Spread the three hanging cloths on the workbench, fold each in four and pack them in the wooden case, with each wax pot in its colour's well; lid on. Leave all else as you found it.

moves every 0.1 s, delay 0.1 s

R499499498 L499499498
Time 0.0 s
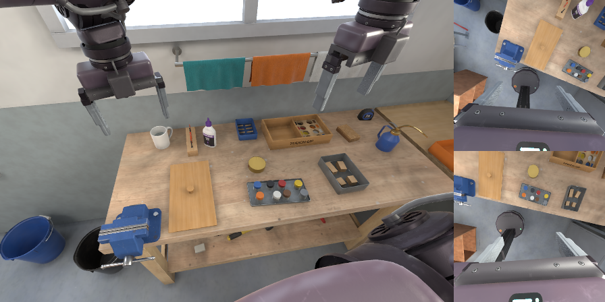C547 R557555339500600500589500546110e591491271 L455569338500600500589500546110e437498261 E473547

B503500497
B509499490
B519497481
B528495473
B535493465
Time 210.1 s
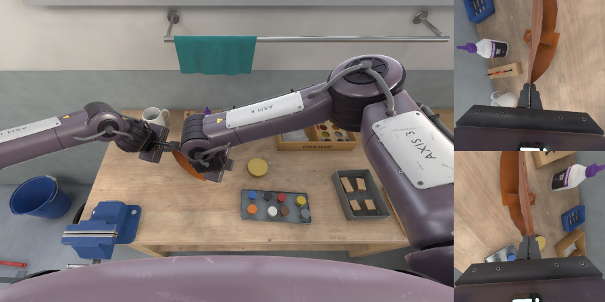C556 R500646342513587547524451584002e555547314 L451646355513587547476549416002e384563279 E500556

R511472519508491498500e514475498 L506473503509490499500
R509472520509491498500e514481498 L505472504509491498500
R508473521509491498500e515482497 L504472504508492498500
R506472521508492499500 L503472506508492499500
R505472520507494499500e519489496 L502473508507493500500
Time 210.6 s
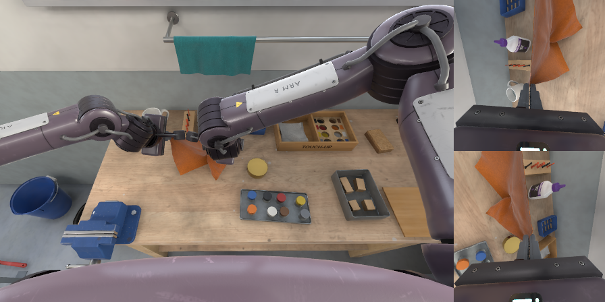C556 R504631353506578562507438578002e563535313 L453631358506578562492562422002e383561279 E500556

R505472521507494499500 L502472511507494500500
R504477519506495499500 L502476511506495500500
R503483514505497500500 L501483508504496500500
R502490507503498500500 L500489504503497500500
R501496501
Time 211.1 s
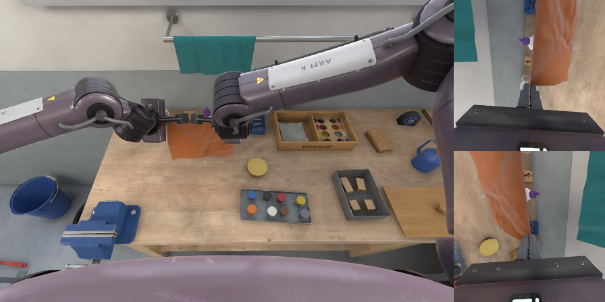C556 R505619363500571570500430571002e569530311 L454619364500571570500570429002e385559282 E500556

hold
hold
hold
L501500499
hold
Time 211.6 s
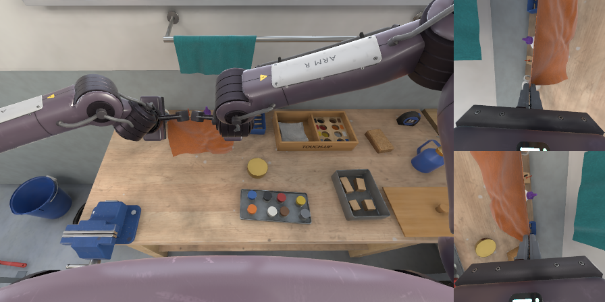C556 R505618364500571571499429571002e570530311 L454618364500571571501571429002e385559282 E500556

hold
hold
hold
hold
hold
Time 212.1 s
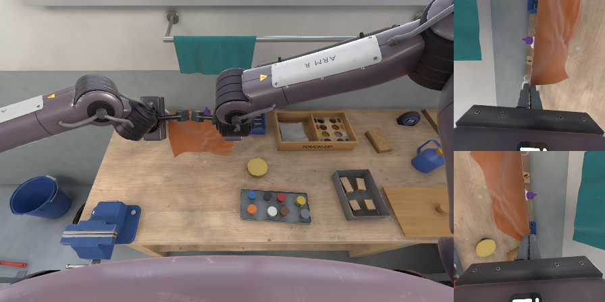C556 R505618364500571571499429571002e570530311 L454618364500571571501571429002e385559282 E500556

hold
hold
hold
hold
hold
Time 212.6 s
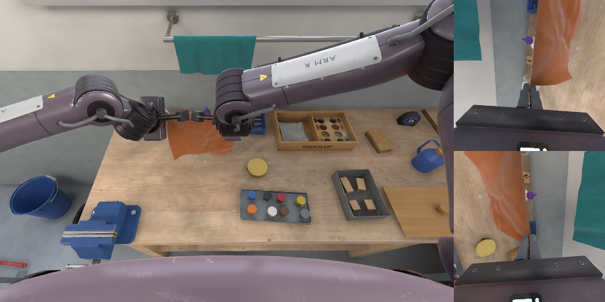C556 R505618364500571571499429571002e570530311 L454618364500571571501571429002e385559282 E500556

hold
hold
hold
hold
hold
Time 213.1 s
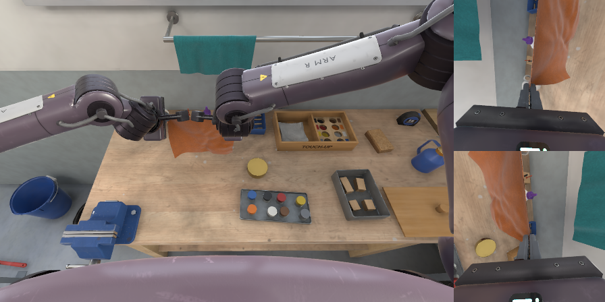C556 R505618364500571571499429571002e570530311 L454618364500571571501571429002e385559282 E500556

hold
hold
hold
hold
hold
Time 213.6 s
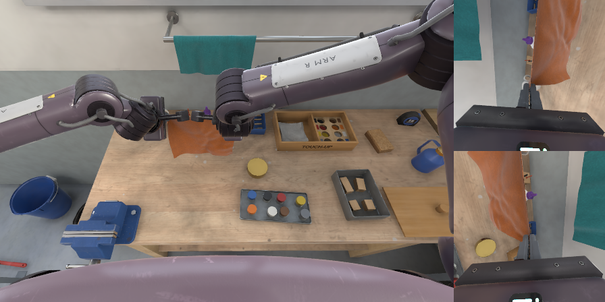C556 R505618364500571571499429571002e570530311 L454618364500571571501571429002e385559282 E500556

R502503504 L501503504499500501500
R502508510498501500500 L501507510498500501500
R502516513496501500500 L501515513497500500500e508502509
R502522512496500500500 L501521512496500500500e509502510
R502523498496500500500 L500522498495501501500e504504505
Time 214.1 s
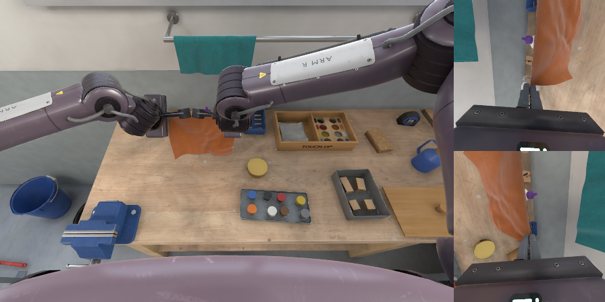C556 R505623369500573568500432573002e569534312 L454623369500573568500568427002e388560286 E500556

R502522482496500500500 L500521482496501500500
R501521474497500500500 L500521474497500500500
R501522473497501500500 L500522473497500500500
R502524476497501500500e494513503 L500524476497500501500
R502525479496500500500e494512503 L501524479497500500500
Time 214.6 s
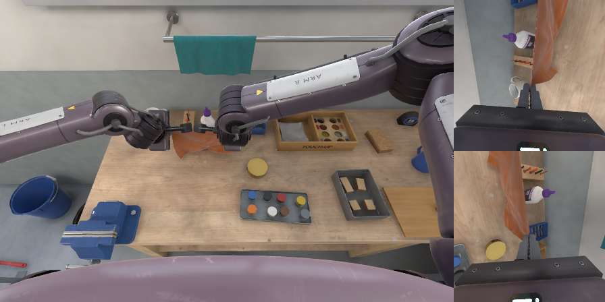C556 R505635360500577563500437577002e568540313 L454635360500578563500563422002e386563283 E500556

R501525480496500500500e495513502 L501525479496500500500
R501525479497500500500e495515502 L500525479
R502524477498500500500e495515502 L500524477498500500500
R502523476498500500500 L500523476497500500500
R501523477497500500500 L500523476
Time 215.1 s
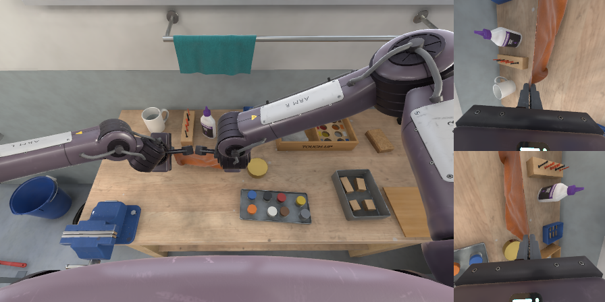C556 R506649348500581559500441581002e566547314 L454649349500581559500559419002e385567279 E500556

R501523478 L500523477498500501500
R501523477498500499500 L500523477497500501500
R502522476497500499500 L501522476497500500500
R502522477e492514500 L500522476498500500500
R501521476498501500500e491515499 L500522475498500500500
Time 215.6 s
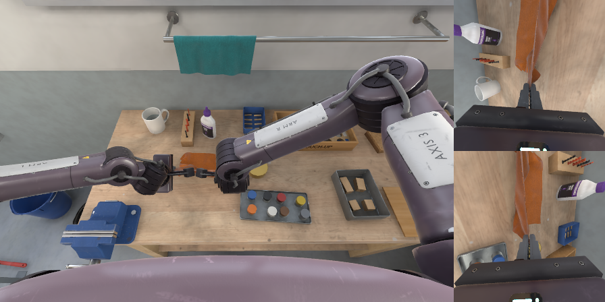C556 R506661337500583555500445583002e562556314 L454661337500584555500555416002e384571276 E500556

R501521475498501500500e494516500 L500521474498500500500
R501520475497500500500e495516498 L500520474498500500500
R501520475497500500500e494515498 L500520475497500500500
R501520475497500500500 L500520475497500500500
R501520474497500500500 L500520474497500500500
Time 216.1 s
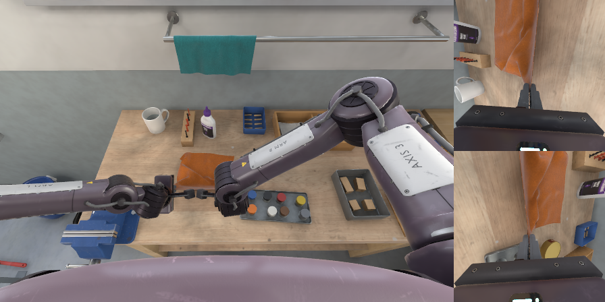C556 R505673324500586551500449586002e559565313 L454673324500586551500551414002e384574274 E500556

R501518473497500500500e505524494 L500518472497500500500e502505501
R502515472497500500500e507525493 L500515470497500500500
R502512472e500519494 L501512471
R501508477499500500500 L500509475499500501500
R501504483 L500505482
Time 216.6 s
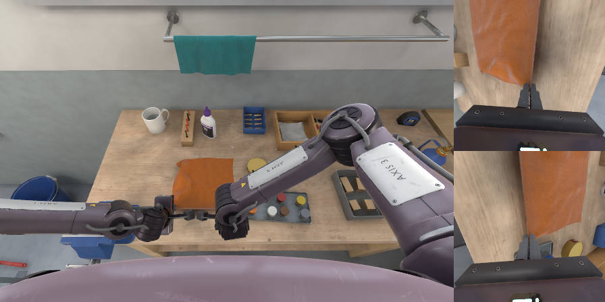C556 R505682309500588547500453588002e559576310 L454681310500588547500547412002e385576274 E500556

R501501491 L500502490
R501500497
hold
hold
hold
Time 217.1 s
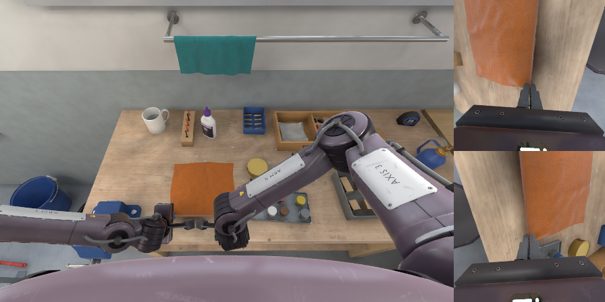C556 R505682307500588547500453588002e559578309 L454682307499588547500547412002e385577274 E500556

R500498498499500500538 L499498498499500500538
R499496497498500499500 L497497497497499499500
R500495497495500499500 L499496496495499499500
R501496496492500500500 L500495496492500500500
R502495496489501500500 L501494496489500500500
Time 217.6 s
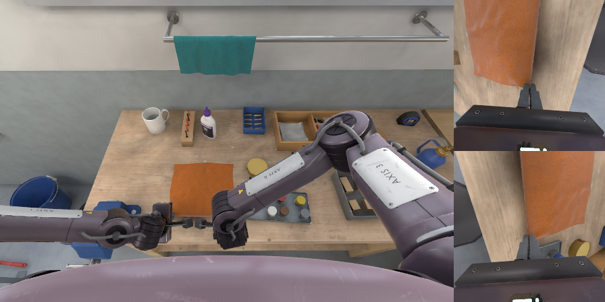C556 R505681306500591542500458591011e561576310 L453681306500591542501542409006e383576272 E500556

R501494497487501500500 L501494496487500500500
R500494498486500500500e510489503 L500495497486500501500
R501496500486500500500e509489503 L500496499486500501500
R501497501486500500500 L500497501486500500500
R500497502487500501500 L500498502486500500500
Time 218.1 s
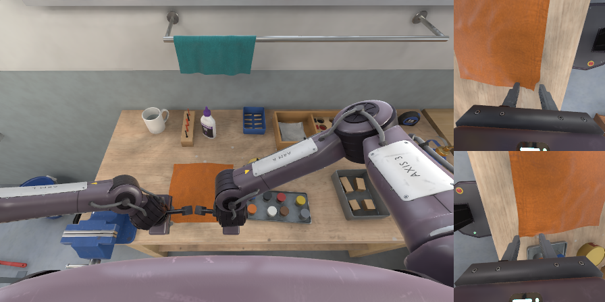C556 R505679305501599515500485599040e566571311 L453678305501599516501516401040e386576277 E500556

R501499502489500501500 L501500502488500501500
R501501501491500500500 L501501501491500501500
R501501500495500500500 L501500500495500500500
L500499499498501500500
R500500498500500500500
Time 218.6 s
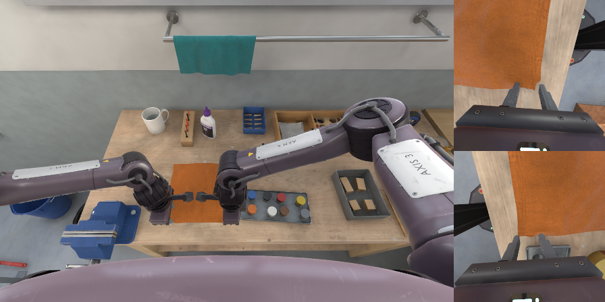C556 R505679306500600502500498600040e568571311 L453679306500600501501501400040e390577281 E500556

hold
L502500499
R499500498 L504501499
R497501496 L506502497
R495504495 L508504496
